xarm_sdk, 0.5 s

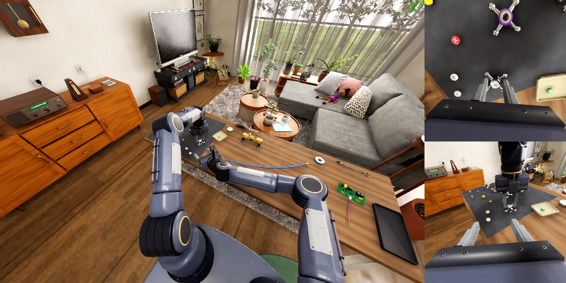R 459 366 108, 45 80 -41, 87 -49 0, 72. L 597 479 39, 0 0 -100, 87 -49 0, 32. Camera 44 73 736, 60 33 -72, 50 -87 2
right.set_servo_cartesian([459.3, 365.5, 108.2, 179.9, -66.0, 60.7])
right.set_gripper_position(553)
left.set_servo_cartesian([597.2, 478.6, 38.9, -180.0, 0.3, 60.6])
left.set_gripper_position(246)

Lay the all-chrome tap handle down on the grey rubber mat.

right.set_servo_cartesian([459.5, 365.6, 108.2, 179.9, -66.0, 60.8])
left.set_servo_cartesian([596.1, 478.5, 61.3, -179.9, 0.3, 60.6])
left.set_gripper_position(245)
